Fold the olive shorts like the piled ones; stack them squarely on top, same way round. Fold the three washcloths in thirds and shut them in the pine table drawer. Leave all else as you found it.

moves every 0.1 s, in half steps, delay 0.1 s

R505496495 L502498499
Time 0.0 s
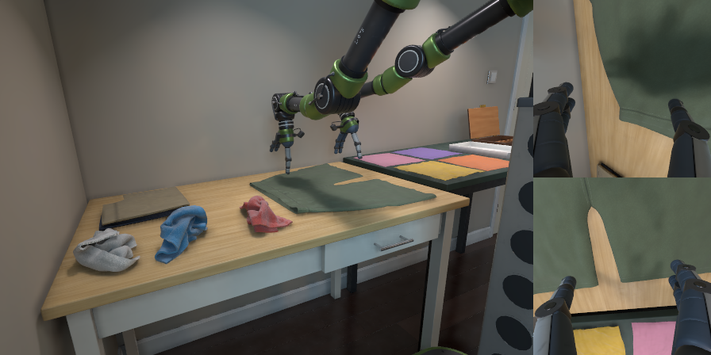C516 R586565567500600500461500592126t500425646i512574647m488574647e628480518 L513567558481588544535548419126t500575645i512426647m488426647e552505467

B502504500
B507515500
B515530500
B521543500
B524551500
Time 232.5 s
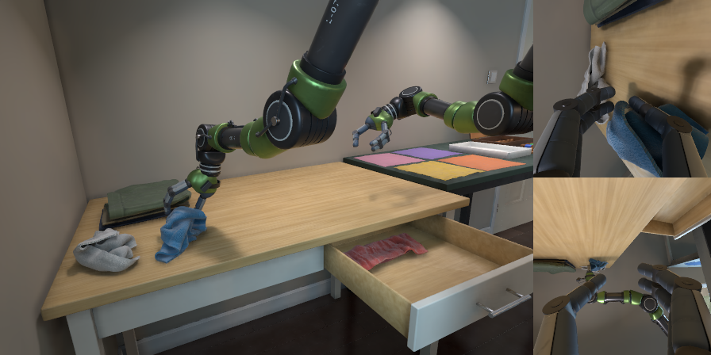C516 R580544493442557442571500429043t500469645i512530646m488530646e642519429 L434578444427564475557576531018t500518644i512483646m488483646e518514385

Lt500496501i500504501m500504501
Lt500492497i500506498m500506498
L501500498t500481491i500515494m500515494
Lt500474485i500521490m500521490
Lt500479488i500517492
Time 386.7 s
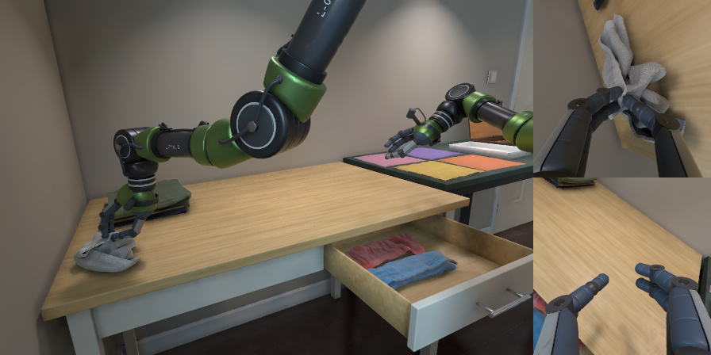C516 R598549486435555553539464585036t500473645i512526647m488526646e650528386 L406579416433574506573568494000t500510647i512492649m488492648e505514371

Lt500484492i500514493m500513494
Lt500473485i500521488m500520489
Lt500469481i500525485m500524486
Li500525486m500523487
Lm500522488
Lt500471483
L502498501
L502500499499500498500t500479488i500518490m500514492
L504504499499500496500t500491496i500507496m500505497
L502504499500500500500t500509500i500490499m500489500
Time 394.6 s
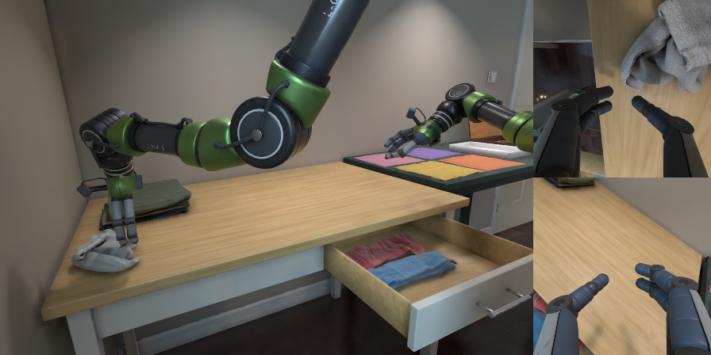C516 R598549485435555553539464585036t500473645i512526647m488526646e650528386 L423575402507599484461517590026t500522645i512479647m488479646e507517362

L503508488512450508500
L505506491514450510500
L505506491513450512500
L505506491513450514500
L502506492512452516500
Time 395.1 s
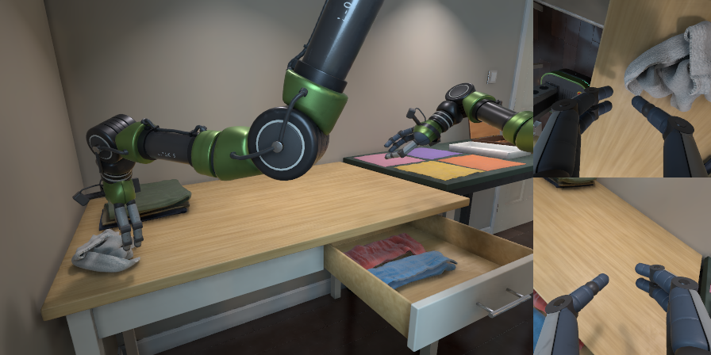C516 R598549486435555553539464585036t500473645i512526647m488526646e650528386 L423577401505600495432507573026t500522645i512479647m488479646e514521359

L502508492513462514500
L500510494511472513500
L499506496507484510500
hold
L501500498
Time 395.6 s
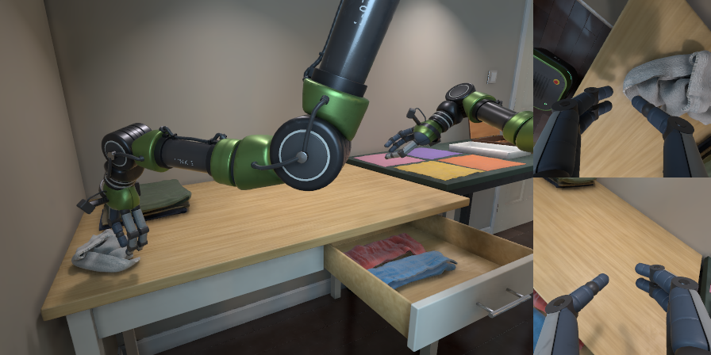C516 R598549486435555553539464585036t500473645i512526647m488526646e650528386 L423579400497600502418496557026t500522645i512479647m488479646e520523357

hold
hold
L507516498499500498500
L509530498
L509542498497500495500
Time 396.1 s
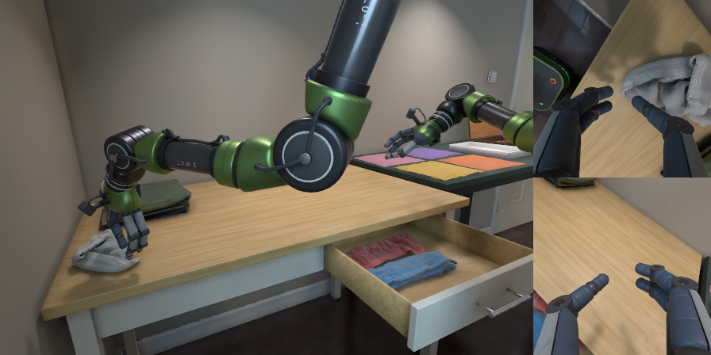C516 R598549486435555553539464585036t500473645i512526647m488526646e650528387 L423581400497600502417496556026t500522645i512479647m488479646e520523357

L506544500
L502540501
L499536502499500498500
L499528502
L500522500
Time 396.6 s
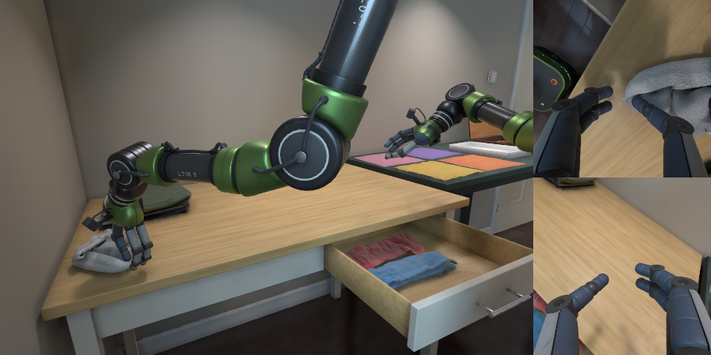C516 R598549486435555553539464585036t500473645i512526647m488526646e650528387 L423589400499600501417499556026t500522645i512479647m488479646e518522358

L502514499t500496499i500503499m500502499
Lt500497500i500503500m500503500
L505504497499500498500t500496499i500503499
Lt500490497i500508498m500508498
Lt500497501i500503501m500504501
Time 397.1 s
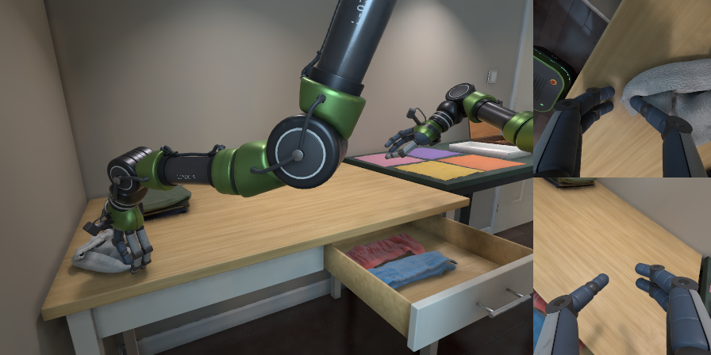C516 R598549486435555553539464585036t500473645i512526647m488526646e650528386 L423590400500600500417499556017t500517644i512483646m488483646e518522358

L502502499t500496499i500504499m500504499
Lt500502502i500500501m500500501
Lt500499500i500502499m500502499
L500502500499500498500t500492497i500508498m500508498
Lt500499502i500503501m500503501
L500504500t500500502i500502501m500502501
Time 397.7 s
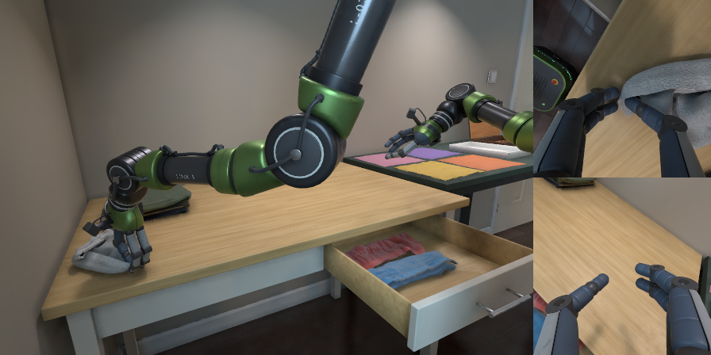C516 R598549486435555553539464585036t500473645i512526647m488526646e650528387 L423591400501600500417501556002t500510643i512490645m488490645e517522359

L500502500499500498500t500501503i500500502m500500502
Lt500497499i500505498m500505498
Lt500487493i500513494m500513494
Lt500478487i500520490m500520490
Li500519491m500519491
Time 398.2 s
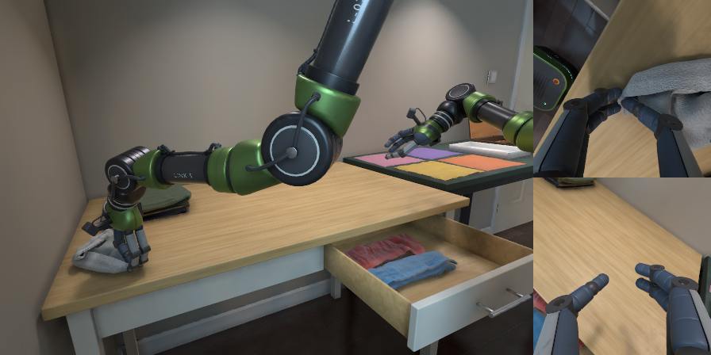C516 R598550486435555553539464585036t500473645i512526647m488526646e650528387 L423591400501600499417502556000t500506642i512493645m488494645e516521359

Lm500517492
Lt500481489
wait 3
R502496499 L502496499
R502486499e499486502 L502486499e499486502
R502468499e499468502 L502470499e499468502
R502448499e499452502 L502450499e500452500
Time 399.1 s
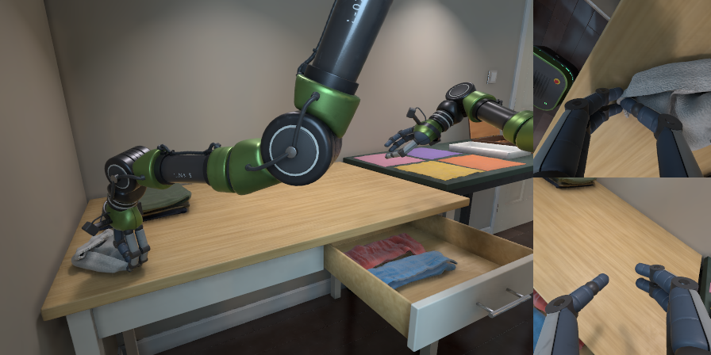C516 R598548486435555553539464585036t500473645i512526647m488526646e650527387 L423589400502600499417502556000t500506642i512493645m488495644e516520359

R502434499e499444504 L501432498e500444500
R502430499e499442504 L502428499e500442500
R502434499e499442504 L501432498e500442500
R502440499e499442504 L502438499e499442502
R502442499e499442502 L502440499e499442502
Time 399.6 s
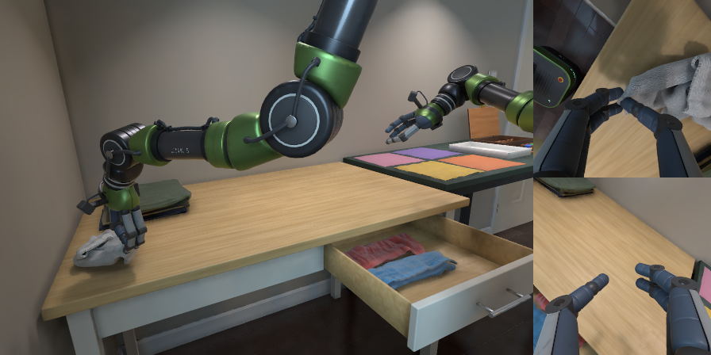C516 R598535486435555553539464585036t500473645i512526647m488526646e650516387 L423577400502600499417502556000t500506642i512493645m488495644e516509359

R502442499e499442502 L502440499e499442502
R502442499e499442502 L502442499e499442502
R502442499e499442502 L502442499e499442502
R502448499e500442500 L502446499e498442501
R502460499e500446500 L501458498e498444501
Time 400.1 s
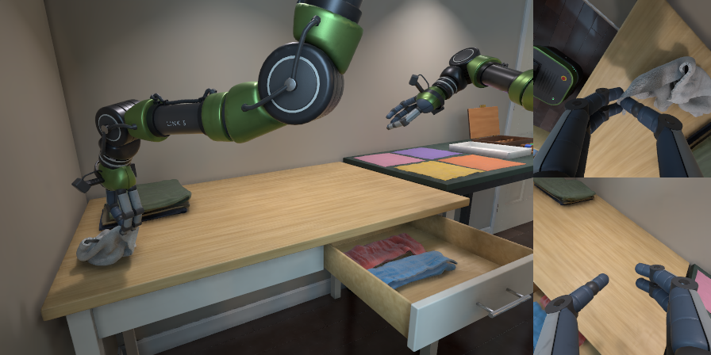C516 R598524486435555553539464585036t500473645i512526647m488526646e650505387 L423566400502600499417502556000t500506642i512493645m488495644e516498359

R502476499 L501474498
hold
hold
hold
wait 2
L504490501
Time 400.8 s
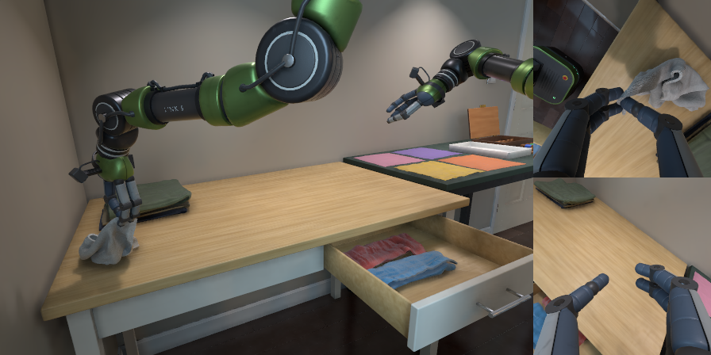C516 R598522486435555553539464585036t500473645i512526647m488526646e650500386 L423563400502600499417502556000t500506642i512493645m488495644e516493359

L504482501499502502500
L505470504499508502500
L505464504501516502500
L505460504501524502500
L505458504501530502500
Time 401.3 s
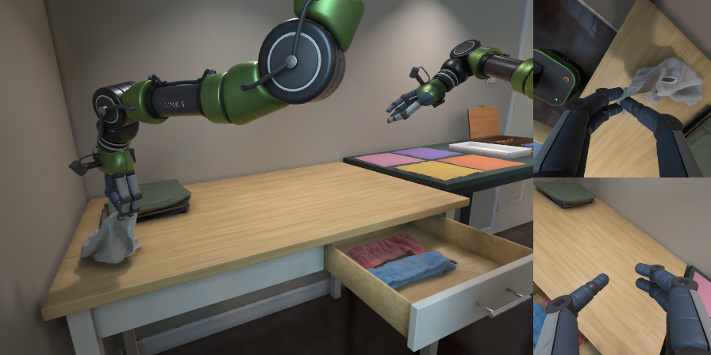C516 R598522486435555553539464585036t500473645i512526647m488526646e650500386 L423559401501600499421501561000t500506642i512493645m488495644e517494358

L505456505502538501500
L506454508502544501500
L510448509502548501500
L511444511501548504500
L513442512504548509500
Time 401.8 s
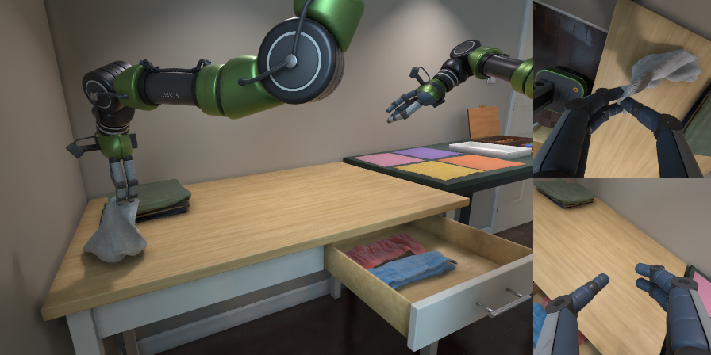C516 R598522486435555553539464585036t500473645i512526647m488526646e650500386 L424550402499600500441500581000t500506642i512494645m488495644e516494358

L515444514504546514500
L518446516508546517500
L520448516507546519500
L522450517507546521500
L522450519505544520500
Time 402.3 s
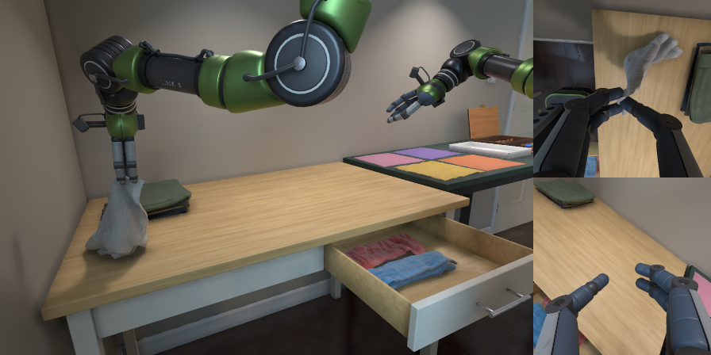C516 R598521486435555553539464585036t500473645i512526647m488526646e650500386 L427540406489599505469492595000t500506642i512494645m488495644e519495356

L521450520504544522500
L523452521504544522500
L525454522502544521500
L527454522502544523500
L527456524500544523500
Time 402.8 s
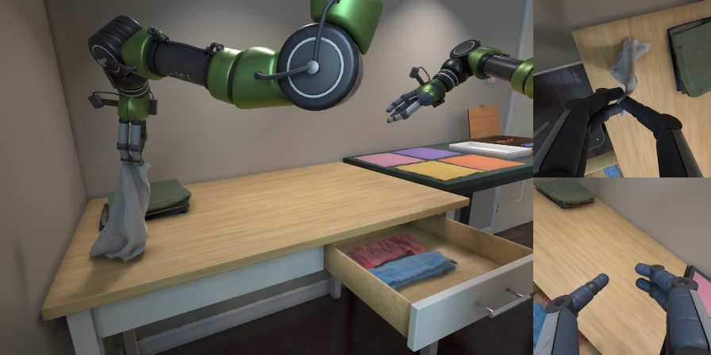C516 R598521486435555553539464585036t500473645i512526647m488526646e650500387 L431531410477597512500487599000t500505642i512494645m488495645e523496356

L528458525500544523500
L528458525497544524500
L530460527497542524500
L532460528497542526500
L534462528497542526500
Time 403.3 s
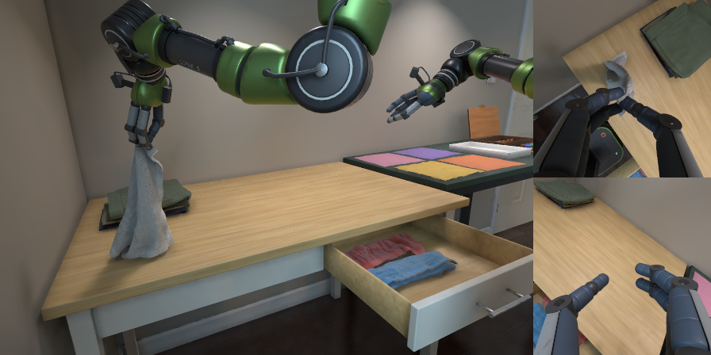C516 R598521486435555553539464585036t500473645i512526647m488526646e650500387 L436523416466592519530491595000t500505642i512494645m488495645e526497356

L536462529495542526500
L535464531493542525500
L537464531492542527500
L536466533492540527500
L538468534492540527500
